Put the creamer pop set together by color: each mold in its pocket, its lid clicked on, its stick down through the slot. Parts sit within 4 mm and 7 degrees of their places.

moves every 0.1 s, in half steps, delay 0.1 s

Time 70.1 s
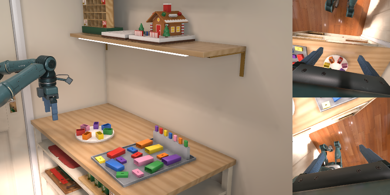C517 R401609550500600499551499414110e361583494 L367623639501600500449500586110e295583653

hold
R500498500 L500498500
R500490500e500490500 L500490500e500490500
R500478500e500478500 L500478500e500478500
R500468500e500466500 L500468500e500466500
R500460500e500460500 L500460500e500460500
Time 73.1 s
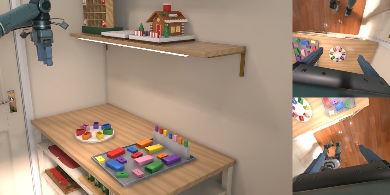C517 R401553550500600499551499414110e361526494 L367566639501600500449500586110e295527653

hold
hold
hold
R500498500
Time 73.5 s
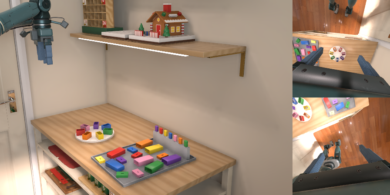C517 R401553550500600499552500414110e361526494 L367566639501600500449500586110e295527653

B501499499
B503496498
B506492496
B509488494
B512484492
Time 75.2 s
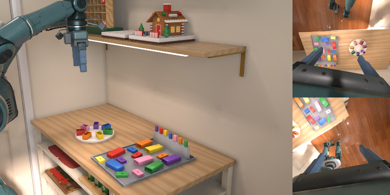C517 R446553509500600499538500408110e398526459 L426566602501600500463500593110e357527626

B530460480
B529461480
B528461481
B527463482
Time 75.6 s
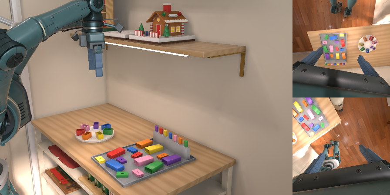C517 R460553494500600499533500406110e408526448 L445566587501600500468500595110e374527617

B526465483
B525467484
B523469485
B521472486
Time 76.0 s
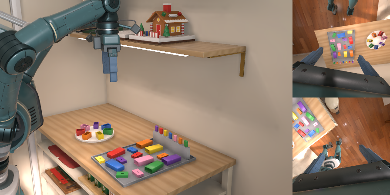C517 R473553478500600499529500404110e419526434 L463566572501600500472500596110e394527604

B518476487
B516479489
B514482491
B511486493
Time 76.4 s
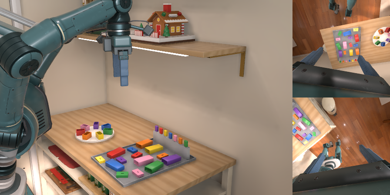C517 R482553465500600499525500403110e428526422 L475566560501600500476500597110e410527593

B508490495
B505494497
hold
hold
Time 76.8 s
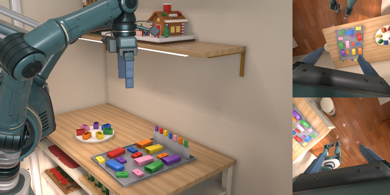C517 R485553462499600499524500403110e430526420 L479566556501600500477500597110e414527591

hold
hold
hold
L510510505502498496460
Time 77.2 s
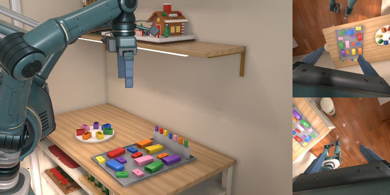C517 R485553462500600499524500403110e430526420 L479566557501600500477500597110e414527591

L523526514505494492460
L538562525511492485460
L551596532513490481462e516524527
L555612534512488479500e522530528
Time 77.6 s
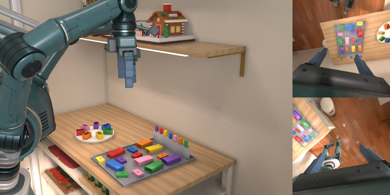C517 R485553462500600499524500403110e430526420 L486578561510599507472496596078e416529594

L555614534512488477500e528536528
L553612534512488477500e530540526
L553612534510488477500e536550525
L553612532510488477500e540556523
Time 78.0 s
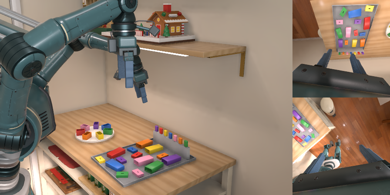C517 R485553462500600499524500403110e430526420 L496599567523596516463493593058e420535598

L553614532510488477500e544564521
L553614532510490477500e544570519
L551614532510490477500e543578515
L551612532510490477500e541580509
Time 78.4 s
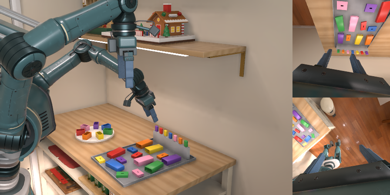C517 R485553462500600499524499403110e430526420 L509626575537589526454493589058e431553603

L551612532508490475500e540590505
L551612532508490475500e536594501
L550612530508490477500e532604498
L548608528508490477500e527606492
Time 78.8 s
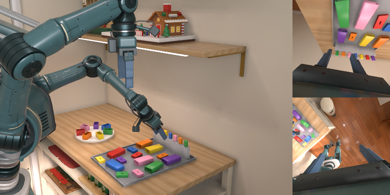C517 R485553462500600499524500403110e430526420 L518647581548581533448496585058e437567604

L542602527506492479500e519604490
L530578522505494484500e513574487
L519552515503496490500
L511522507
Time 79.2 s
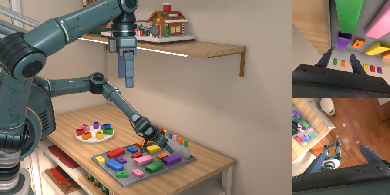C517 R485553462500600499524499403110e430526420 L526666585556573539443500582058e442587601

hold
L500498500
hold
L500500500
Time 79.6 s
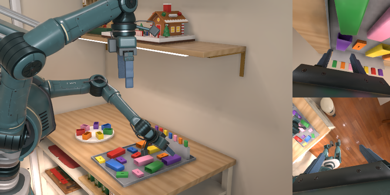C517 R485553462500600499524499403110e430526420 L526667586556573539443500582058e442589600

L502512502502502498500
L502526500
L500542500
L500550500
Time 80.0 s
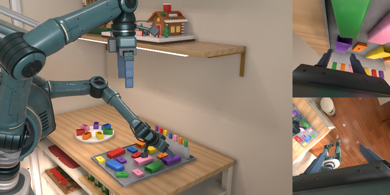C517 R485553462500600499524500403110e430526420 L527671586557572539444500583058e442591600

L500544500
L500530500
L500514500500502500500
hold
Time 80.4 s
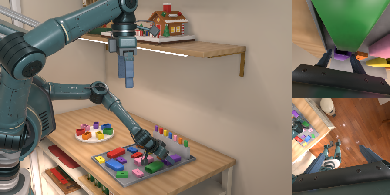C517 R485553462500600499524500403110e430526420 L527679586558572539444500583058e443597597

hold
hold
L500500500500500500483
hold
hold
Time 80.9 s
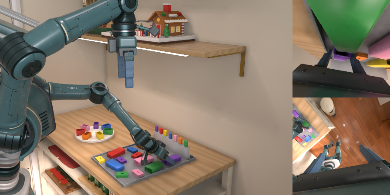C517 R485553462500600499524500403110e430526420 L527679586558572539444500583053e443597597

hold
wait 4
L494490504
L487472511
L471456534
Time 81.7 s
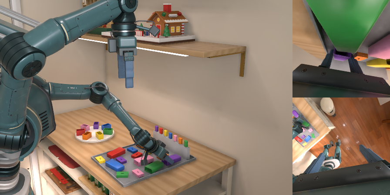C517 R485553462500600499524500403110e430526420 L526678587558572539444500583045e442595600

L445450564
L424454584496494496500
L415462591487486493500
L413470593473474486500e394494612
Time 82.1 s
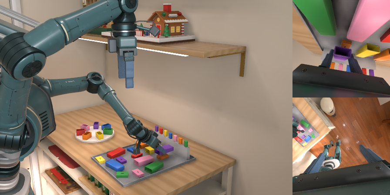C517 R485553462500600499524500403110e430526420 L513668600558572538442503582045e430585618

L413472593460462477500
L413474593452454472500
L415476591448452470500
L415480593446450472500
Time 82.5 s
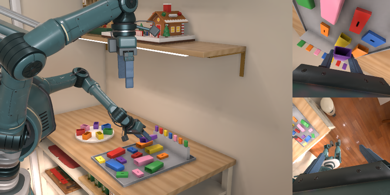C517 R485553462499600499524500403110e430526420 L495662619560573533426536557045e403588638

L413480593446450474500
L413480593446450476500
L413482593444450478500
L413484593444450478500
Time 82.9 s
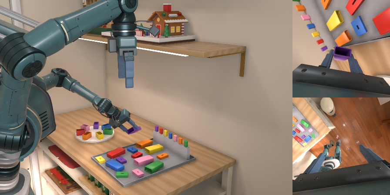C517 R485553462499600499524500403110e430526420 L477658638563573526423564509045e373589645

L413486593444452480500
L411486593442452482500
L413486593442450482500
L413486591443450484500e420512472
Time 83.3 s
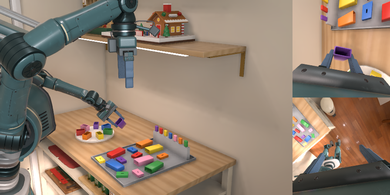C517 R485553462499600499524500403110e430526420 L458655657566573518439566455045e349590641

L413488591441450486500
L413488589439450487500
L413490589439450489500
L417490589441452488500e475520486
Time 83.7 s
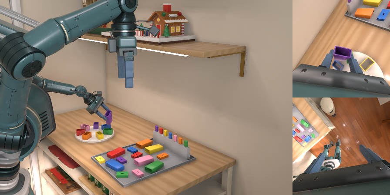C517 R485553462500600499524500403110e430526420 L440653676568572511470542414045e338593636

L418494584443454490500
L431500571451460494500
L452504550466472497500
L476504526480484498500
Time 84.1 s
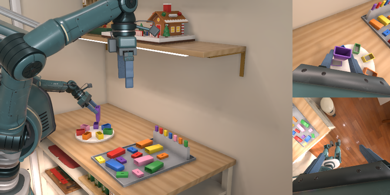C517 R485553462500600499524500403110e430527420 L424652693570571504500506400045e337595636

L491502511
L498502502
hold
hold
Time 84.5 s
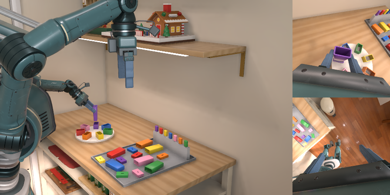C517 R485553462500600499524500403110e430527420 L422652695571571503504500400045e338595636

L502508498
L504518496500502500500
L504520496
L500520498
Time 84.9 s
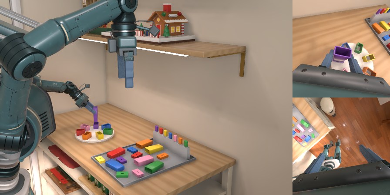C517 R485553462500600499524500403110e430527420 L422655694571571503503500400045e339595637

L500524498
L500530500
L500534500
L498534500
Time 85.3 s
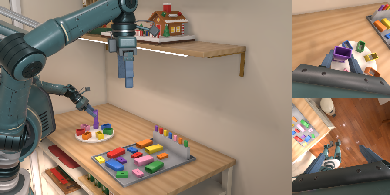C517 R485553462500600499524500403110e430527420 L422661694571571503503500400045e340596637

L500524500
L500516500
hold
hold
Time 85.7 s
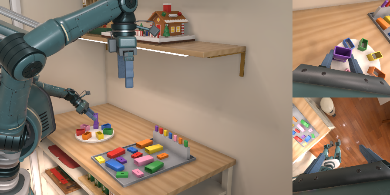C517 R485553462500600499524500403110e430527420 L423665694571571503503500400045e342596638

hold
hold
L500502500500500500512
hold
hold
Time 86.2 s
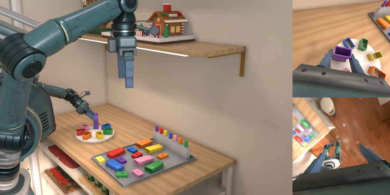C517 R485553462500600499524500403110e430527420 L422665694571570503503500400056e342596638

hold
L500496500
L500476500
L500450500e481500491
L502414500e475494490
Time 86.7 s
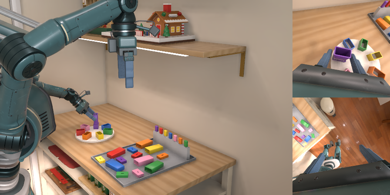C517 R485553462500600499524499403110e430527420 L422662694571571503503500400057e340596637

L507396491e473488488
L527428458498494502500e471486486
L550472422498488502500e473486486
L567504401500486502500e481482491
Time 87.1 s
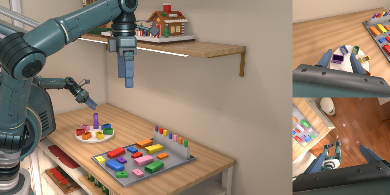C517 R485553462500600499524499403110e430526420 L424646691570571504505500400057e335594635

L568514396500484502500e494476498
L566520397498484502500
L566520399498486500500
L564524399498486500500
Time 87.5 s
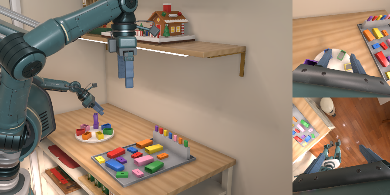C517 R485553462500600499524499403110e430526420 L440648667568572512517500401057e336588635

L565524401498484500500
L565522401500484500500
L564522399500484500500
L566522399500484500500
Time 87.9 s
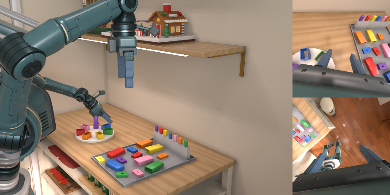C517 R485553462500600499524499403110e430526420 L452653649566573518526500403057e344588639

L566524399500484500500
L564526399500484500500e630510518
L564526399500482498500e643510505
L566524399500482498500
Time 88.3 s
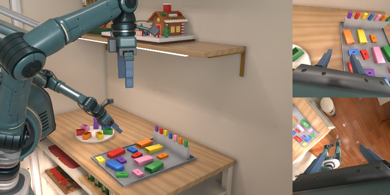C517 R485553462500600499524499403110e430526420 L465658627563573525536500407057e368591644

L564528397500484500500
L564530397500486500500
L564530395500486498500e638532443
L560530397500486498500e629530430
